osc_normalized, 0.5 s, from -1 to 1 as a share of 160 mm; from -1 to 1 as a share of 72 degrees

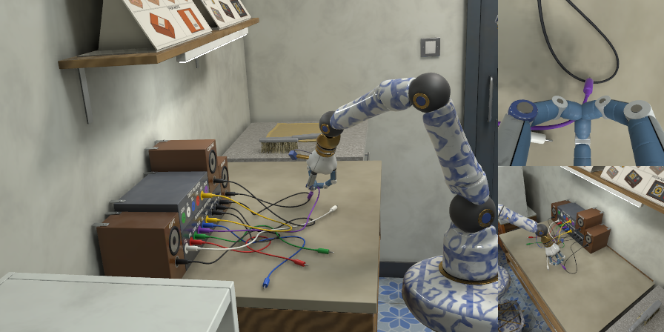R 518 -173 60, 32 -31 -89, -30 -93 22, 0, tips 0 -6 134, 5 4 134, -7 6 134. Base. Camera 76 1474 687, 35 -89 -30, -93 -34 -8

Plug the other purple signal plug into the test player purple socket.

[-0.059, 0.085, -0.225, -0.059, -0.054, -0.008, 1.00, 0.000, -0.012, 0.012, 0.018, 0.006, 0.018, -0.019, 0.012, 0.012, 0.000, 0.000, 0.000]
